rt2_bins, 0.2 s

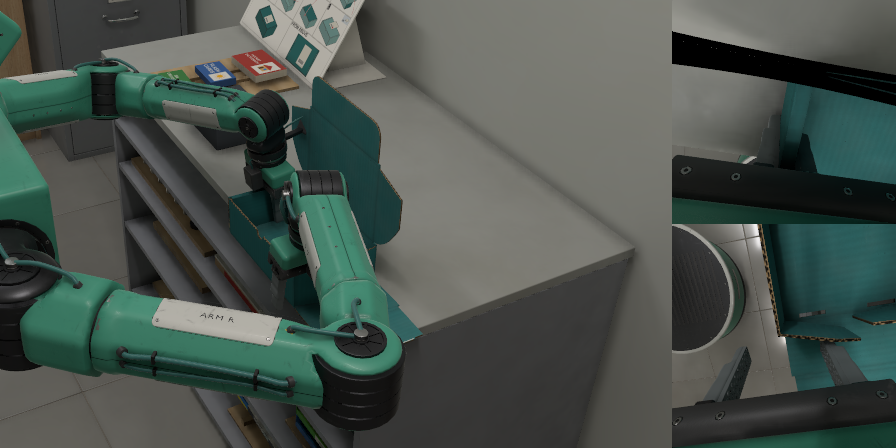R 511 -143 831, 0 18 -98, 100 2 0, 74. L 606 118 796, 14 -1 -99, 1 -100 1, 9. Base. Camera -72 -1155 1777, 44 69 -57, 86 -51 5

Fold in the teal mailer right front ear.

0 129 149 128 128 128 128 84 128 128 128 128 128 128 255 128 128 128
